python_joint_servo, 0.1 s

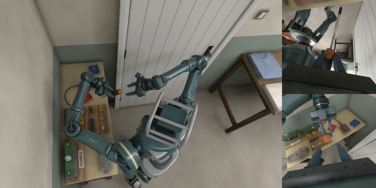R joints 144 41 -100 131 -76 54 52, 345 -22 306, 50 48 -72, 70 -72 1, 50. L joints 95 29 -79 80 138 -97 -77, 414 49 224, -54 -48 -70, 67 -74 0, 27. Torso joints 343. Base. Camera -31 376 1307, 27 -39 -88, -62 -77 15
right.servo_j([2.517, 0.724, -1.745, 2.295, -1.330, 0.941, 0.916])
right.gripper.move(0.050)
left.servo_j([1.657, 0.512, -1.376, 1.401, 2.413, -1.701, -1.350])
left.gripper.move(0.027)
torso.move(0.343)
base.move(0.000, 0.000, 0.000)

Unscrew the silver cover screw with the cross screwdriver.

right.servo_j([2.520, 0.725, -1.743, 2.298, -1.330, 0.941, 0.918])
left.servo_j([1.658, 0.514, -1.375, 1.406, 2.413, -1.700, -1.347])
left.gripper.move(0.000)
base.move(0.054, -0.015, 0.004)
